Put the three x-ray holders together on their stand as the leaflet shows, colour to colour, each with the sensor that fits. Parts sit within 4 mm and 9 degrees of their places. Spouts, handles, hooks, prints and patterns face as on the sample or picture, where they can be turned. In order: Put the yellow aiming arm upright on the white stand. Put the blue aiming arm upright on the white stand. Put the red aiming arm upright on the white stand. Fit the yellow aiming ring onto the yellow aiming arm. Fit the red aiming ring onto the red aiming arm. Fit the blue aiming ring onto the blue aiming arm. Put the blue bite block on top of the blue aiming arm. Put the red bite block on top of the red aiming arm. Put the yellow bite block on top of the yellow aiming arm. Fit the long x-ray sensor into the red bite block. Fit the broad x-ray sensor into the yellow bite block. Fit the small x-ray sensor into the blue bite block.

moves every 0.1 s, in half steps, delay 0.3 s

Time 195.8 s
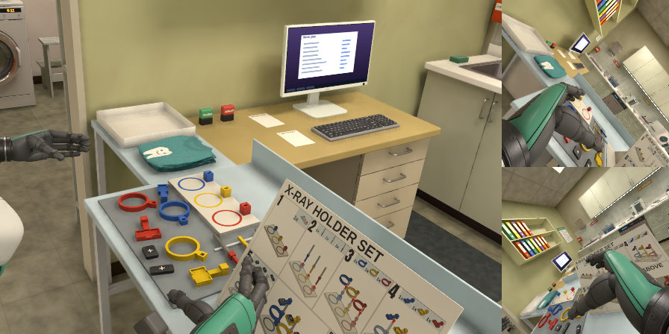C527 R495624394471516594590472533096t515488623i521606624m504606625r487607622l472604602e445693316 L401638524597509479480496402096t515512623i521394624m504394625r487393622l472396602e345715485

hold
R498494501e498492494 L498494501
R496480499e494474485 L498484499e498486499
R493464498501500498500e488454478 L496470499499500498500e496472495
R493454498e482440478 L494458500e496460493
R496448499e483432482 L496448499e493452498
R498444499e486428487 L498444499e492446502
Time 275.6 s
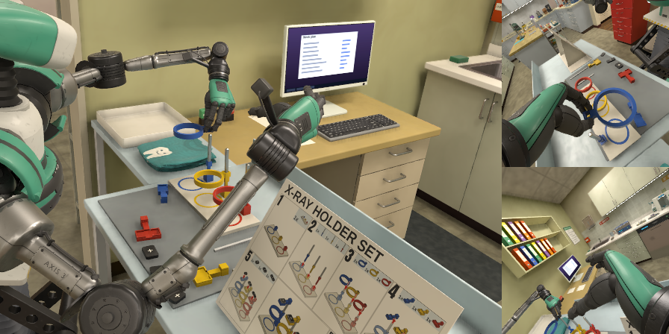C527 R520584480467517593589472537096t515488623i521606624m504606625r487607622l472604602e461640391 L477646596478597490458500591014t515469625i524440626m506439625r490457556l478458551e405609595

Le498494501
L500500500500498500500
hold
hold
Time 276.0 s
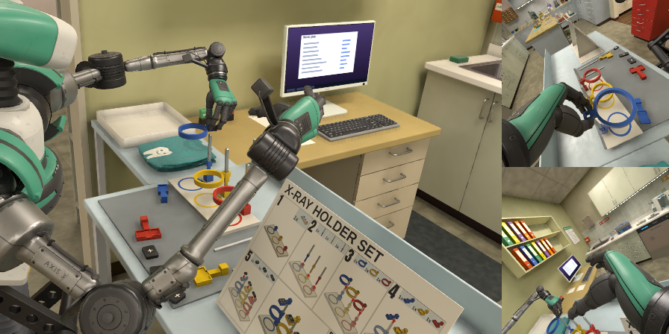C527 R520584480467517593589472537096t515488623i521606624m504606625r487607622l472604602e461640391 L478649603479597486446500584014t515469625i524440626m506439625r490457556l478458551e405609595

L498502501499496502500
L498504499495490505500
L498508499495492505500
L499510498
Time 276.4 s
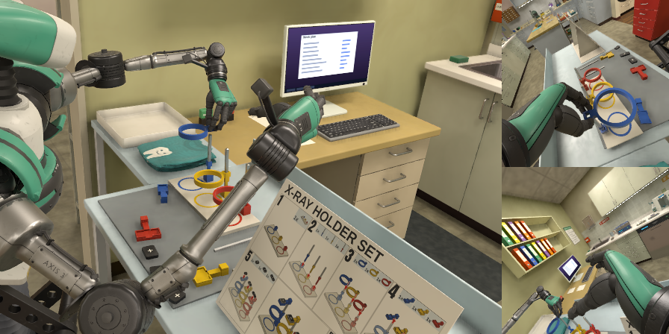C527 R520584480467516593589472537096t515488623i521606624m504606625r487607622l472604602e460639391 L479649603479597486445500583014t515469625i524440626m506439625r490457556l478458551e405609595

L500514500
L500514500
L500516500
L499516498
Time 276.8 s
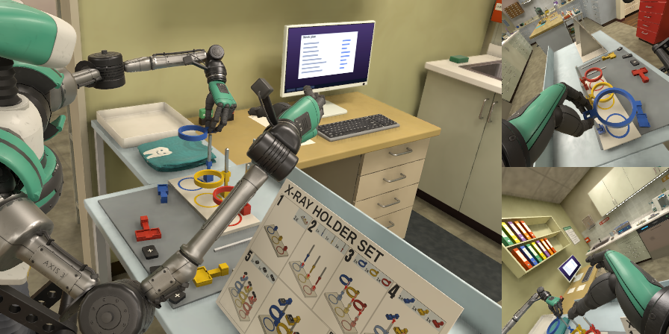C527 R520584480467517593589472537096t515488623i521606624m504606625r487607622l472604602e460639392 L478650602477596483441500581014t515469625i524440626m506439625r490457556l478458551e405610595

L498522499
L498530499
L498542499
L498550501
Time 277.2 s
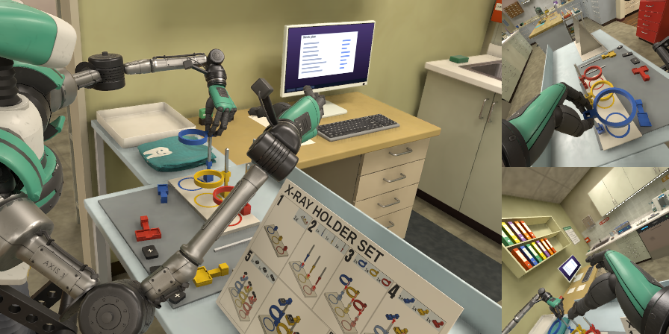C527 R520584480467516593589472537096t515488623i521606624m504606625r487607622l472604602e460639392 L478653602477596483441500581014t515469625i524440626m506439625r490457556l478458551e405611595

L498554501
L498554501
L498552501
L500548500
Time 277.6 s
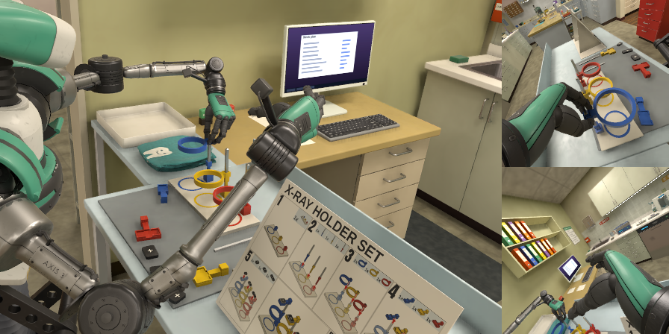C527 R520584480467516593589472537096t515488623i521606624m504606625r487607622l472604602e460639391 L478661602477596483441500581014t515469625i524440626m506439625r490457556l478458551e404614595

L500542500
L498536501
L498526501
L500518500
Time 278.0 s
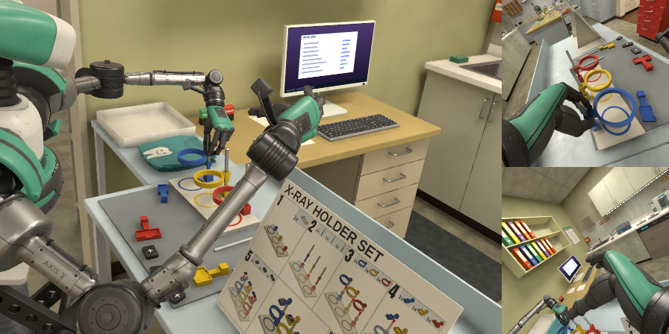C527 R520584480467516593589472537096t515488623i521606624m504606625r487607622l472604602e460639391 L478670602477596483441501581014t515469625i524440626m506439625r490457556l478458551e405617594

L500512500
hold
hold
L499510502
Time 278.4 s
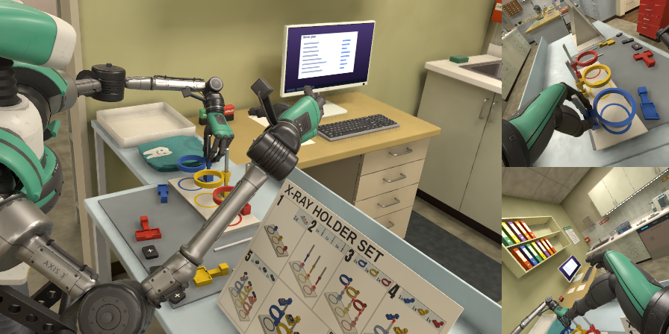C527 R520584480467516593589472537096t515488623i521606624m504606625r487607622l472604602e460639391 L478675602478596483441501581014t516469624i524440626m506439625r490457556l478458551e405619594

Lt501488497i499508498m500504499
L498506501t500496499i500503499m500501499
L499502498t500501500i500499500m500499500e497492503
Lt500501500m500499500
L501498502t500501500i499498500m500498500
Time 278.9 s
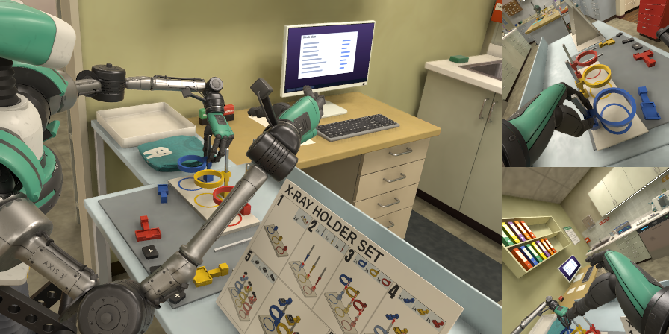C527 R519584480467516593589472537096t515488623i521606624m504606625r487607622l472604602e460639391 L478675602478596483441501581014t516469624i524440627m506439625r490457556l478458551e405619594

L505480505t500502500i499498500m500498500
L513462509t500505500i500493499m500495500r500501501l500501501
L518440512t500508500i500490499m500492500r500503503l500500503
L519428509t500505499r500502506l500501503
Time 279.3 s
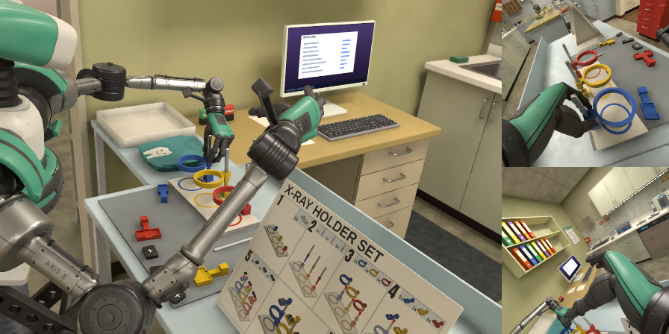C527 R520584480467517593589472537096t515488623i521606624m504606625r487607622l472604602e461640392 L478675602477596483441500581019t516471625i524438627m506437625r490457556l478458551e405618594

L500432492t500502500i500496500r500501504l501503504
L479444470r500500503l501502504
L467466463i500501500r500500502l500500502
L470486467r500500502l500500502
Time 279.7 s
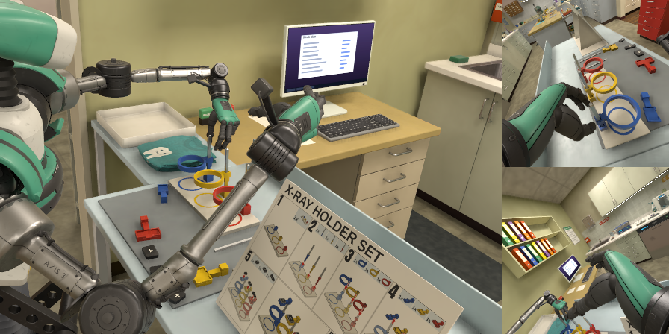C527 R520584480467516593589472537096t515488623i521606624m504606625r487607622l472604602e461640391 L482662604477596483441501581034t515478624i523428626m506429625r490460560l478459554e410615592

L485498481r500500502
L496500493r500500502l501500502
Lr500500502
Lr500500502
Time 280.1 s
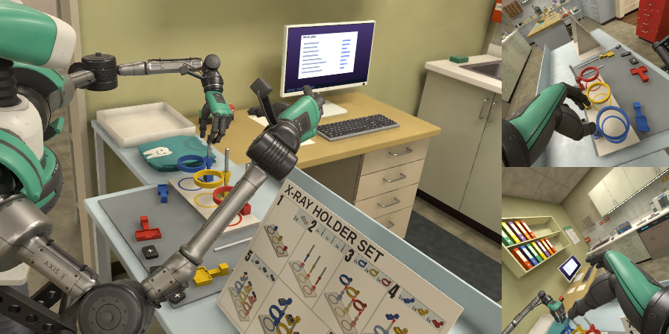C527 R519584480467517593589472537096t515488623i521606624m504606625r487607622l472604602e461640392 L476656597477596484441500581034t515478625i523429626m506429625r490460563l478461558e399612597

Ll500500501
R496486499e497484497 L500488500e501502498
R496468499e495464495 L499470498499500498500e502502493
R496450499e493446496 L498454499e505498488
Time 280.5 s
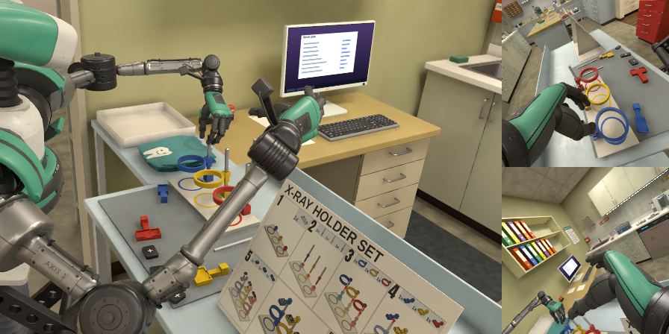C527 R520584480467516593589472537096t515488623i521606624m504606625r487607622l472604602e461640392 L476656596477596483441500581034t515478625i523429626m506429625r490460566l479461559e398613597

R498448499e493442498 L496450499e508492485
R499448498e493442498 L498450499e514490484
R502458499e493448498 L502456499e517490481
R504472501e491456498 L502470499e517490479
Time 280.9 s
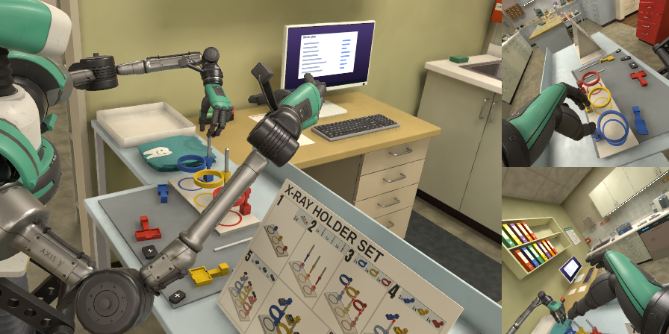C527 R519576480467516593589472537096t515488623i521606624m504606625r487607622l472604602e460633391 L476649596478596483441501581034t515478625i523429626m506429625r490460566l478461560e399613596

R506490500e491474498 L502488499501500502500e516502481
Le511510489
hold
L502498499
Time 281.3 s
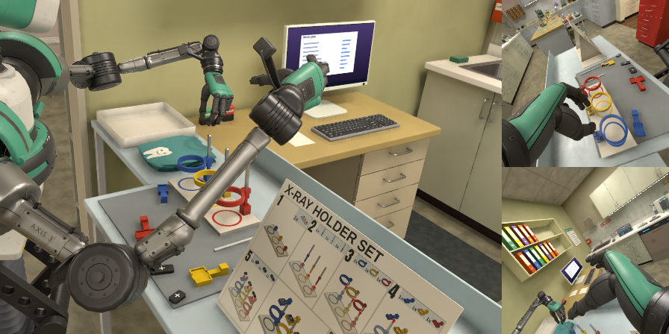C527 R519568480467517593589472537096t515488623i521606624m504606625r487607622l472604602e458622391 L476640596478596483441501581034t515478625i523429626m506429625r490460566l478461560e401611592

hold
hold
B500498507
B501495521
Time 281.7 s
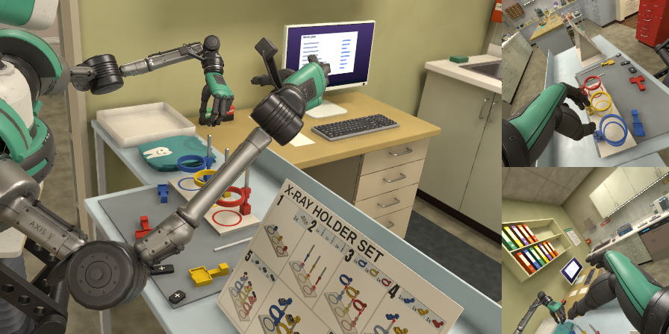C527 R520569480467517593589472537096t515488623i521606624m504606625r487607622l472604602e458621391 L476641597477596483441500581034t515478625i523429626m506429625r490460566l478461560e403612591

B502491538
B503488552
B504486563
B504484569
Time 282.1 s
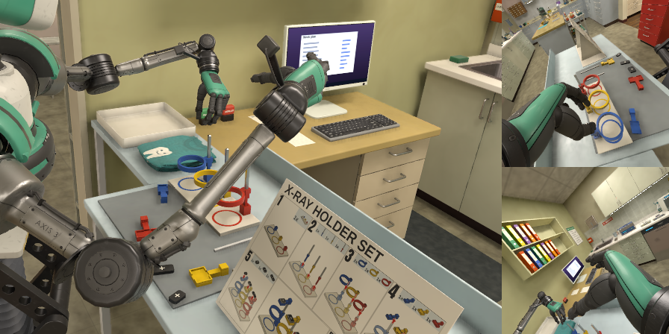C527 R520569485463517591587472540096t515488623i521606624m504606625r487607622l472604602e460621392 L471641599478596483438500578034t515478625i523429626m506429625r490460566l478461560e400612590

B504484570
B504485565
B504488555
B502491541
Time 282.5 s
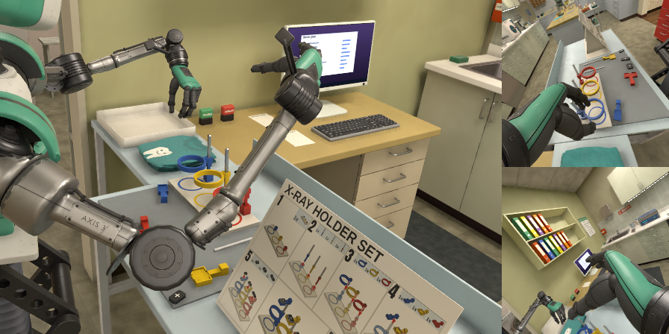C527 R518569505447517583578472556096t515488623i521606624m504606625r487607622l472604602e476621402 L449641608482596479424500565034t515478625i523429626m506429625r490460566l478461560e382612587

B501494525
hold
hold
hold
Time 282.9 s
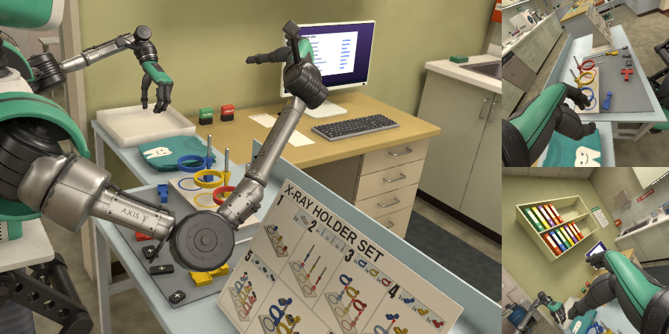C527 R514569520435516574569472567096t515488623i521606624m504606625r487607622l472604602e488621414 L431641613485596476415500553034t515478625i523429626m506429625r490460566l478461560e365612581

hold
L506510486500494500500
L514522469500488500500
L520530451500482500500
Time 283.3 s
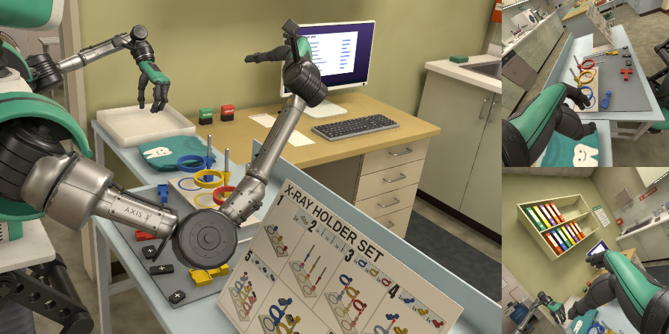C527 R513569521435517574569472567096t515488623i521606624m504606625r487607622l472604602e489621415 L430641613485596476415500553034t515478625i523429626m506429625r490460566l478461560e364612580

L524532437502476499500
L528534428502470499500
L531536423500466500500
L531538423499464498500
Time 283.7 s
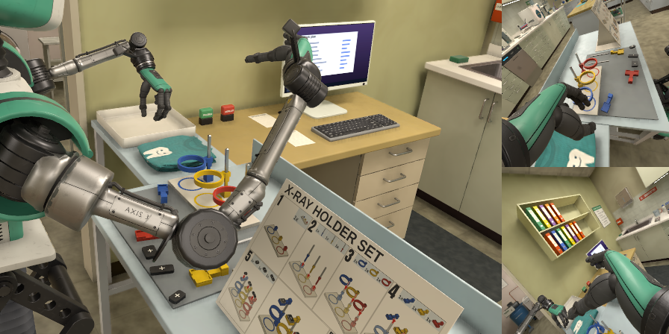C527 R513569521435517574569472567096t515488623i521606624m504606625r487607622l472604602e489621415 L433646605487596475410500544034t515478625i523429626m506429625r490460566l478461560e358615579

L529542426499464498500
L528548430500464500500
L527554432500464500500e469496492
L525564439502464499500
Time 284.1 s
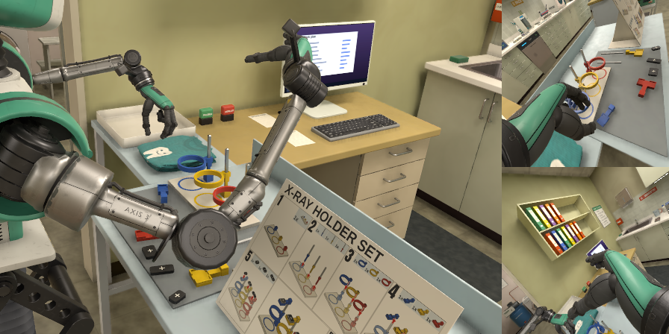C527 R513569521435517574569472567096t515488623i521606624m504606625r487607622l472604602e489621415 L440654589494596474402499522034t515478625i523429626m506429625r490460566l478461560e346619577

L523572446502466499500
L516576460499470498500
L509572473499476498500
L504562484500482500500
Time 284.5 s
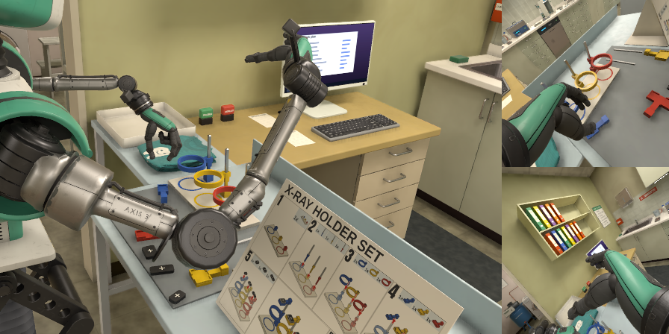C527 R513569521435517574569472567096t515488623i521606624m504606625r487607622l472604602e489621415 L446666576500597474400499496034t515478625i523429626m506429625r490460566l478461560e339619575

L502546493500488500500
L500526500
hold
L500500500502500499500
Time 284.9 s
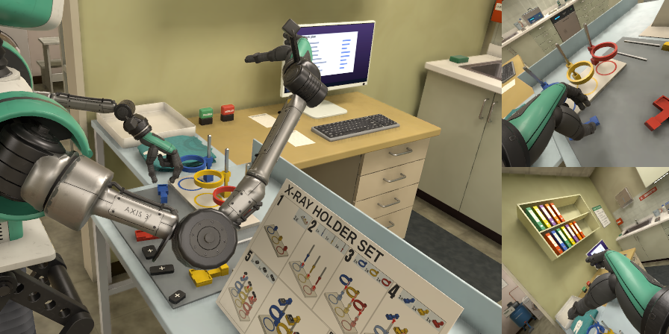C527 R513569521435517574569472567096t515488623i521606624m504606625r487607622l472604602e489621415 L448680571505596474402500480034t515478625i523429626m506429625r490460566l478461560e338624572

hold
hold
L500510500
L500522500
